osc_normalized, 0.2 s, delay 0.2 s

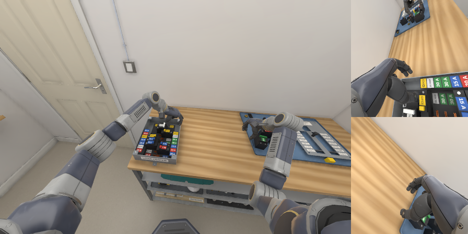R 531 -452 133, -1 0 -100, 100 -2 -1, 52, tips 15 13 125, 24 80 126, 6 81 126, -10 40 66, -21 39 59. L 622 -23 138, 0 0 -100, -26 97 1, 53, tips 15 -13 125, 24 -80 126, 6 -81 126, -10 -41 66, -21 -39 59. Base. Head -3 43. Camera 118 -6 672, 73 -4 -68, -5 -100 0

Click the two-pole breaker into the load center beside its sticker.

[0.004, -0.286, -0.004, -0.004, 0.007, -0.210, -0.09, 0.000, 0.000, 0.000, 0.000, 0.000, 0.000, 0.000, 0.000, 0.000, 0.000, 0.000, 0.000, 0.000, 0.000, 0.000, 0.000, 0.000, 0.000, 0.000, 0.000, 0.000, -0.09, 0.000, 0.000, 0.000, 0.000, 0.000, 0.000, 0.000, 0.000, 0.000, 0.000, 0.000, 0.000, 0.000, 0.000, 0.000, 0.000, 0.000, 0.000, 0.000, 0.000]
